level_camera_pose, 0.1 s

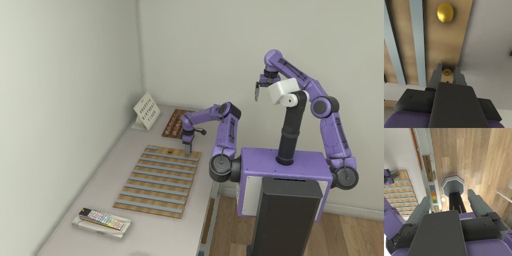R 386 729 1431, 0 100 0, 100 0 -9, 94. L -8 1119 1518, 0 100 0, 26 0 97, 30. Base. Camera 1998, 1 54 84, 100 -1 0
R596682608500600500600500491094 L498780630500600500526500597030 B500500500

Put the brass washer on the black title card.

L498780629500600500526500597014
